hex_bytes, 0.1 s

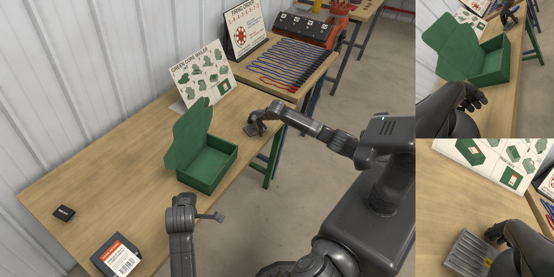R 242 981 1053, -1 100 1, -43 -2 91, 93, tips 15 -7 124, 21 101 125, 4 101 125, -13 101 122, -27 99 105. L -58 843 480, 0 100 9, 0 9 -100, 62, tips 15 -8 124, 21 -85 125, 4 -85 125, -12 -86 122, -27 -88 109. Base. Camera 1796, 0 71 71, 100 0 0

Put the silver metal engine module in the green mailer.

8008008008008008002308018148018007F38008007F38007FB7EF8008007F38008008008008008008005AC800800800800800800800800800800800800800800800800800800
